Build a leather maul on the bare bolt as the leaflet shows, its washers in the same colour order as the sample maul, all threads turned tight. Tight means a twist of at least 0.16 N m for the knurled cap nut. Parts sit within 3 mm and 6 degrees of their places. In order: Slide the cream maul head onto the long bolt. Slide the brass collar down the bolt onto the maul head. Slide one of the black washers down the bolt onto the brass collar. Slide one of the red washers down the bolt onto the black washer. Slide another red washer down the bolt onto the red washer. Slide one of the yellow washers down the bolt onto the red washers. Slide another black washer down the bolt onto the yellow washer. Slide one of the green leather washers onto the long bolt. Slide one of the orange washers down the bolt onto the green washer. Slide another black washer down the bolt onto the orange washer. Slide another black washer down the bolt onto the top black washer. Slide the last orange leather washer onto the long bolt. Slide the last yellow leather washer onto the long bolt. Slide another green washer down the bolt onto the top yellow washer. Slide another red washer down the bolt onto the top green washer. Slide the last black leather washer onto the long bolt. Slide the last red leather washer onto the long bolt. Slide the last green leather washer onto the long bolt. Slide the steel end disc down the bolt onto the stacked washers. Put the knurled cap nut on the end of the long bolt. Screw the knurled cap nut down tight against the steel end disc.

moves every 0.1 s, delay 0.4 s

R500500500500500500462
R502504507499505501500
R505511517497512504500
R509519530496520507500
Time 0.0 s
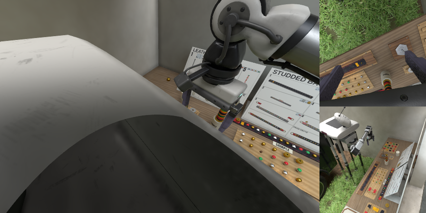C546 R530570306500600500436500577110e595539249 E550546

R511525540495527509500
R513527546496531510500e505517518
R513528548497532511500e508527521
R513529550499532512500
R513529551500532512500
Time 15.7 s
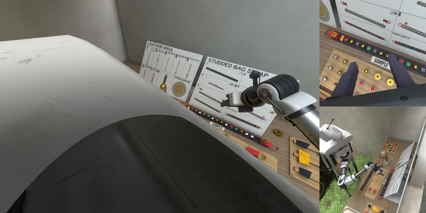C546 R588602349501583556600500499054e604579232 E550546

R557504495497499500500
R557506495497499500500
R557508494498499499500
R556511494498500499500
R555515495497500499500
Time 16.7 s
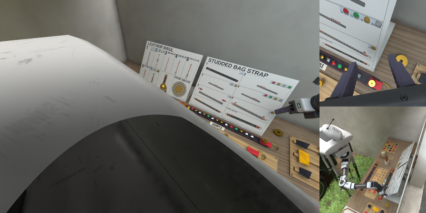C546 R648612343498587548600500503054e605582238 E550546

R507544500
R502531500
R500516500
hold
hold
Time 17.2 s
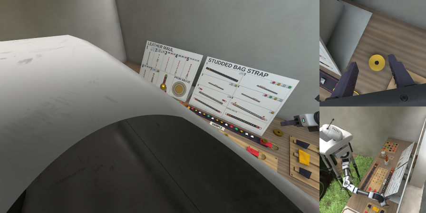C546 R659634342498588547600500504054e604591244 E550546

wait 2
R500509501
R500517502
R499522503
R500520502
R500516500
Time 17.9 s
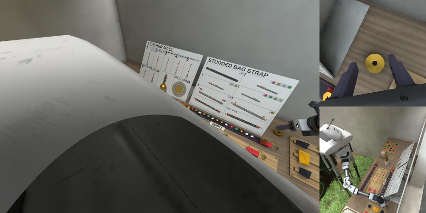C546 R659637342499588547600500504054e604593244 E550546

R500510499499500500479
hold
R500501501500500500500
hold
hold
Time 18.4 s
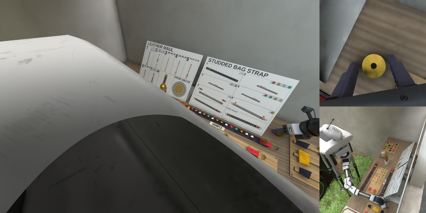C546 R659646343499588547600500504054e603597245 E550546

hold
hold
hold
R500487499500500500490
R500473497500502500500
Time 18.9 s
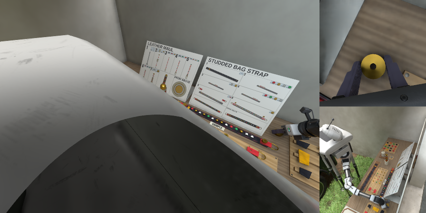C546 R659647343498588547600500504040e603598246 E550546

R499462486500509500500
R498459474500516500500
R499460462500522500500e499487454
R498464456500526501500
R497467453500529501500
R497467453500529500500
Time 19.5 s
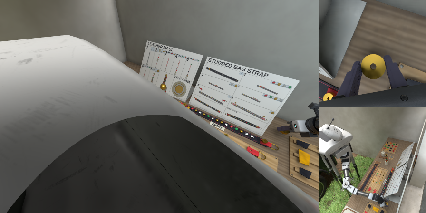C546 R659633338505588546600499491040e604591237 E550546

R497467452500529500500
R497468452500529501500
R497468451500529501500
R497467451500529500500
R497467450500529500500
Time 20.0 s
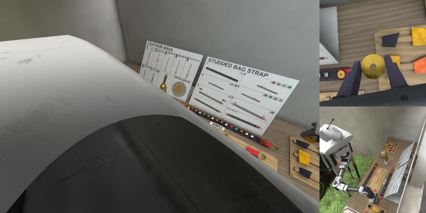C546 R657613311529588537579499439040e600583213 E550546

R497467450500529501500
R497467451500530501500
R496467451499530500500
R495467451499529500500
R495469452500528501500
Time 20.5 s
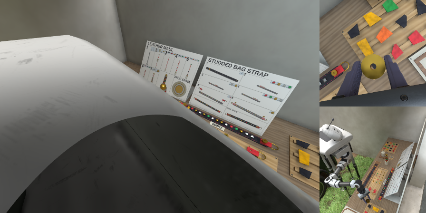C546 R655596285543588518538500407040e592571197 E550546

R496475461500523501500
R497482472499516500500
R499490486499508500500
R500496495500503500500
hold
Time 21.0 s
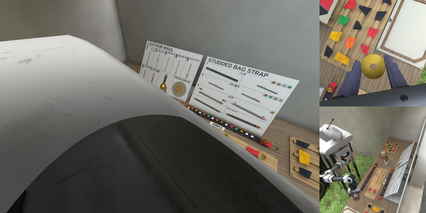C546 R653582263546588497494500400040e585558189 E550546

hold
B500501501
B499503503
B498506505
B498510508
B497514511
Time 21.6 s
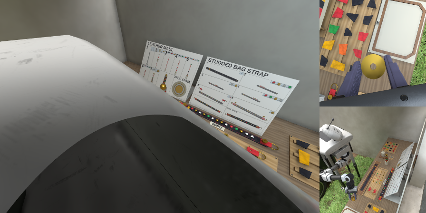C546 R652580259546588494486500401040e583556188 E550546

B496517514
B495520517
B495522519
B494525522
B493528524
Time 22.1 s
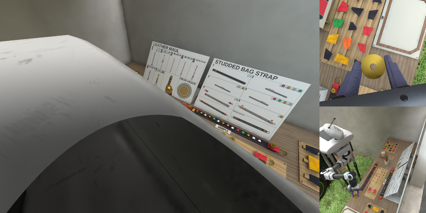C546 R652580259546588494486500401040e583556188 E550546

B492531526
B492534528
B491536531
B491538532
B490539534
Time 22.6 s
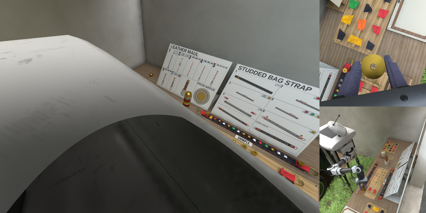C546 R652580259546588494486500401040e583556188 E550546

B490541535
B489542537
B489544537
B488545538
B488546539
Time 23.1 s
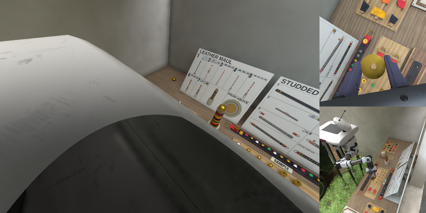C546 R652580259546588494486500401040e583556188 E550546

B488546540
B488546539
B488545539
B488545539
B489545539
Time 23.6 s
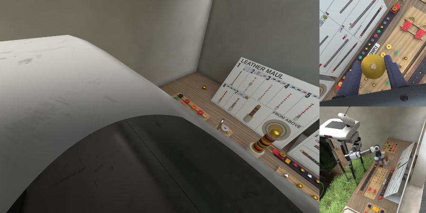C546 R652580259546588493486500401040e583556188 E550546

B489545538
B489543537
B489542536
B490540534
B490539533
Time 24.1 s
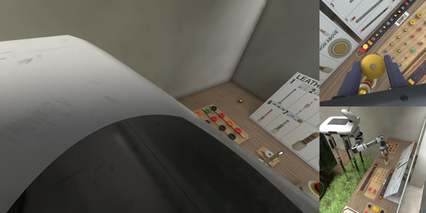C546 R652580259546588493486500401040e585556185 E550546

B491537532
B491535530
B492532527
B493530525
B494527523
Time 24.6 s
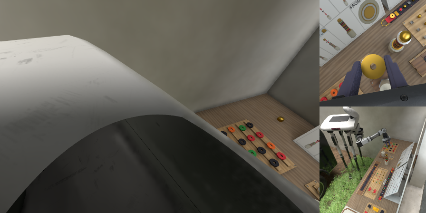C546 R652580259546588493486500401040e583556188 E550546

B494524521
B495521518
B496518516
B497515513
B497512510
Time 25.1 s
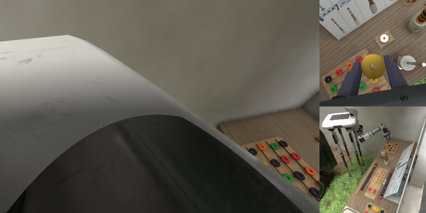C546 R652580259546588493486500401040e583556188 E550546

B498508507
B499505504
hold
hold
hold
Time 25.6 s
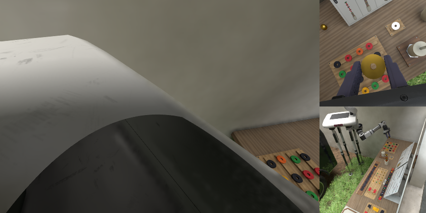C546 R652580259546588493486500401040e584556188 E550546

E497500
E484497
E460494
E431489
E401484
